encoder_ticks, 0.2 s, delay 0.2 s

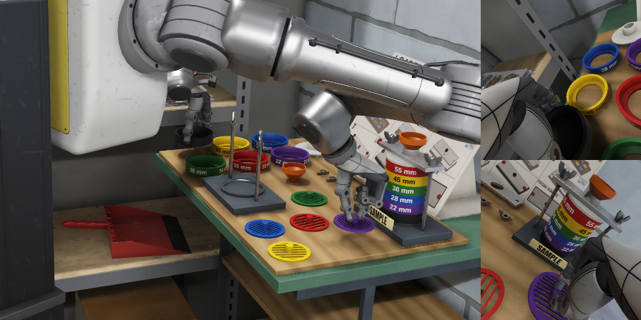R joints 55 59 -74 120 -148 84 -79, 528 -229 70, 1 0 -100, 92 -38 1, 1, tips 16 37 134, 19 61 135, 7 47 73, -11 44 65. L joints 20 37 -32 112 8 -91 68, 612 306 74, 0 0 -100, -89 -45 0, 87, tips 10 0 134, 25 -102 136, 6 -104 135, -11 -101 131. Torso joints 821. Base. Camera -667 -1013 685, 69 63 -34, 69 -72 6
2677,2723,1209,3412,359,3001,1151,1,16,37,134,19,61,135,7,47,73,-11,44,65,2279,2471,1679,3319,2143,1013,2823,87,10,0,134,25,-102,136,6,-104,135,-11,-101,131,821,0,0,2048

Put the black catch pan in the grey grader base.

2737,2749,1254,3568,453,3142,1200,0,18,53,129,21,45,129,7,48,68,-11,45,61,2386,2409,1623,3296,2162,959,2803,73,10,-17,135,24,-94,137,6,-99,135,-12,-99,132,821,0,0,2048
